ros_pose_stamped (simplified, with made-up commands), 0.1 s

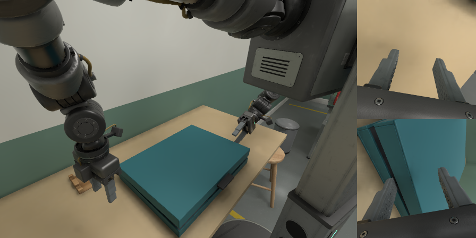R 246 15 94, -18 84 -51, -13 50 86, 60. L 145 592 164, 0 0 -100, -88 -47 0, 50. Base. Camera -225 582 546, 77 -43 -47, -48 -88 2
right_pose: {position: {x: 0.2455, y: 0.0148, z: 0.0943}, orientation: {x: 0.103, y: -0.863, z: -0.492, w: 0.047}}
right_gripper: {position: 0.0600}
left_pose: {position: {x: 0.1447, y: 0.5919, z: 0.1638}, orientation: {x: 0.859, y: -0.513, z: 0.000, w: 0.001}}
left_gripper: {position: 0.0499}
base: {forward: 0.0000, left: 0.0000, turn_left: 0.000}

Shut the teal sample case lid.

right_pose: {position: {x: 0.2335, y: 0.0225, z: 0.1139}, orientation: {x: 0.120, y: -0.902, z: -0.412, w: 0.038}}
right_gripper: {position: 0.0560}
left_pose: {position: {x: 0.1447, y: 0.5922, z: 0.1636}, orientation: {x: 0.859, y: -0.513, z: 0.000, w: 0.001}}
base: {forward: -0.0001, left: 0.0000, turn_left: 0.000}
